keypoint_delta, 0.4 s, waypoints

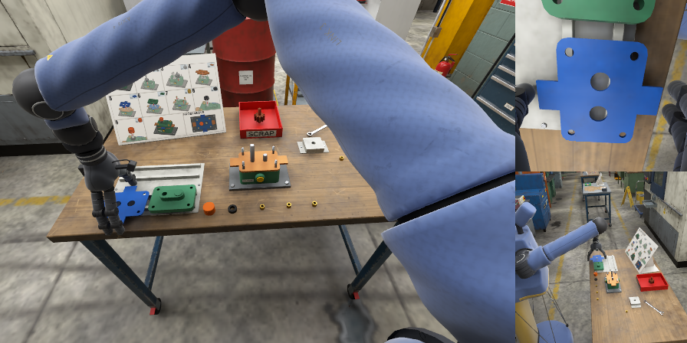R -394 559 430, -1 100 0, 8 0 -100, 152, tips 0 -89 177, 15 87 178, -15 87 178. Base. Head -12 45. Camera 586, 0 71 71, 100 0 0

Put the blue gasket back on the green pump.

R499500502501500484498500515t500508500i500491500m500491500 B500500500
